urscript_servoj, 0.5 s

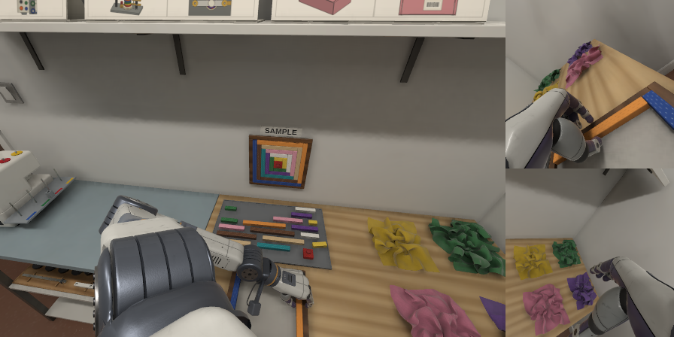R joints 105 10 -74 81 -114 97 -114, 595 35 522, 0 0 -100, 100 0 0, 96, tips 15 -12 123, 21 106 124, 4 106 125, -13 107 122, -28 104 102. L joints -20 61 -26 113 51 -12 -12, 368 251 31, 21 -17 -96, -74 62 -27, 14, tips 15 -26 124, 15 -67 125, 6 -43 74, -10 -40 66, -21 -39 60. Torso joints 791. Base. Camera 96 75 739, 42 70 -58, 86 -52 0
servoj([1.8307, 0.1741, -1.2953, 1.4144, -1.9813, 1.7004, -1.9814]) # right
rq_move(0) # right
set_thumb([0.015, -0.012, 0.123]) # right
set_index([0.021, 0.106, 0.124]) # right
set_middle([0.004, 0.106, 0.125]) # right
set_ring([-0.013, 0.107, 0.122]) # right
set_little([-0.028, 0.104, 0.102]) # right
servoj([-0.3531, 1.0676, -0.4555, 1.9769, 0.8907, -0.2029, -0.2066]) # left
rq_move(218) # left
set_thumb([0.015, -0.026, 0.124]) # left
set_index([0.015, -0.067, 0.125]) # left
set_middle([0.006, -0.043, 0.074]) # left
set_ring([-0.010, -0.040, 0.066]) # left
set_little([-0.021, -0.039, 0.060]) # left
set_torso([0.791])
set_base([0.000, 0.000, 0.0000])

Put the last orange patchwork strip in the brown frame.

servoj([1.8307, 0.1746, -1.2952, 1.4153, -1.9812, 1.7006, -1.9810]) # right
servoj([-0.4488, 1.1031, -0.3460, 2.0494, 0.8667, -0.2249, -0.1537]) # left
rq_move(222) # left
set_thumb([0.015, -0.028, 0.124]) # left
set_index([0.015, -0.066, 0.125]) # left
set_middle([0.006, -0.044, 0.074]) # left
set_ring([-0.010, -0.040, 0.065]) # left
